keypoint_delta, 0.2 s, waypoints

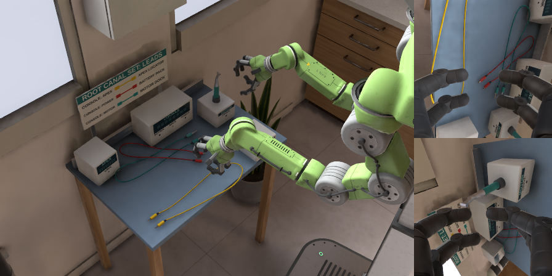R 129 1186 1443, -65 66 37, 42 72 -55, 16, tips 18 -21 130, 18 12 130, -18 60 148, -18 -11 129. L 1 1266 1095, -44 84 30, -66 -54 52, 35, tips 18 26 131, 18 -26 131, -18 -25 131, -18 26 131. Base. Camera 1445, 0 73 69, 100 0 0

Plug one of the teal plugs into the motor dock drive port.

R496503503503503498499497503t500507501i500502501m500492499r500497501 L497502503497499502503503497t500501500i500500500m500500500r500500500 B544493468
